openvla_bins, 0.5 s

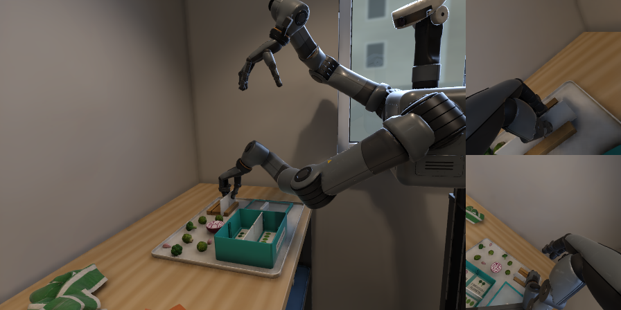R 86 -222 877, 6 98 19, -94 -1 35, 96, tips 17 -13 122, 29 106 123, 6 107 125, -18 107 121. L -11 162 1129, -3 97 23, 92 12 -38, 0, tips 17 -36 124, 24 -52 125, 6 -52 124, -13 -40 66. Base. Camera 427, -6 -98 -19

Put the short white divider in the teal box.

128 128 128 128 128 128 255 128 128 128 128 128 128 128 128 128 128 128 128 127 114 124 128 131 128 0 130 120 124 128 133 126 128 133 126 128 128 125 128 128 128
